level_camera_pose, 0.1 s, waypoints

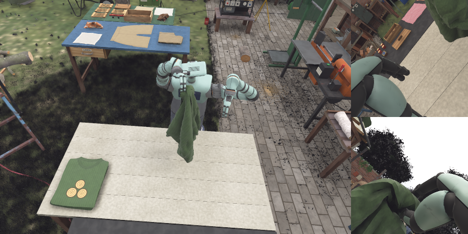R 70 735 884, 12 57 -81, 10 -82 -56, 3, tips 15 37 101, 18 53 106, 2 52 106. L 364 1010 1016, 0 100 0, 19 0 98, 81, tips 13 10 103, 18 -89 104, 3 -90 105. Base. Camera 1372, 3 73 68, 100 -4 0
R518684471512557419510418444003t500500500i500500500m500500500 L591752504500600500519500598081t500500500i500500500m500500500 B500500500

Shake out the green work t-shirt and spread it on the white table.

R518683471512558419510419443000t503530480i499470484m502484492
